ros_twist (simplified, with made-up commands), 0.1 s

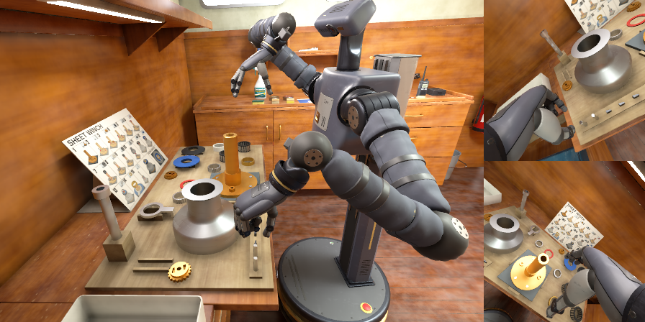R 373 12 355, 0 0 -100, 100 0 0, 96, tips 15 -12 123, 21 106 124, 4 106 125, -13 107 122, -28 104 102. L 418 443 134, 0 0 -100, -100 8 0, 19, tips 15 -21 124, 15 -67 125, 6 -44 74, -10 -40 66, -21 -39 60. Base. Camera 454 867 510, -4 -90 -43, -100 6 -4

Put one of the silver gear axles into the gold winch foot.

right_twist: {linear: {x: 0.000, y: 0.000, z: 0.000}, angular: {x: 0.00, y: 0.00, z: 0.00}}
right_gripper: {position: 0.096}
right_thumb: {thumb_x: 0.000, thumb_y: 0.000, thumb_z: 0.000}
right_index: {index_x: 0.000, index_y: 0.000, index_z: 0.000}
right_middle: {middle_x: 0.000, middle_y: 0.000, middle_z: 0.000}
right_ring: {ring_x: 0.000, ring_y: 0.000, ring_z: 0.000}
right_little: {little_x: 0.000, little_y: 0.000, little_z: 0.000}
left_twist: {linear: {x: -0.004, y: -0.004, z: -0.120}, angular: {x: -0.01, y: 0.01, z: -0.06}}
left_gripper: {position: 0.018}
left_thumb: {thumb_x: 0.000, thumb_y: 0.000, thumb_z: 0.000}
left_index: {index_x: 0.000, index_y: 0.000, index_z: 0.000}
left_middle: {middle_x: 0.000, middle_y: 0.000, middle_z: 0.000}
left_ring: {ring_x: 0.000, ring_y: 0.000, ring_z: 0.000}
left_little: {little_x: 0.000, little_y: 0.000, little_z: 0.000}
cmd_vel: {linear: {x: 0.000, y: 0.000}, angular: {z: 0.00}}
